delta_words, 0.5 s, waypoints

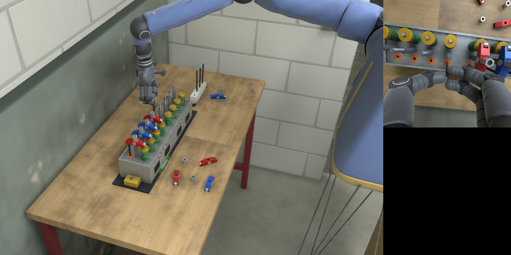R -172 962 1496, 10 99 -4, -26 -1 -96, 0, tips 0 -11 159, 15 10 161, -15 7 158. Base. Camera 1162, 0 60 80, 100 0 0

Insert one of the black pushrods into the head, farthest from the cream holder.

R down 50 tipaway 0 open 1t500503498i500496498m500500500 B500500500
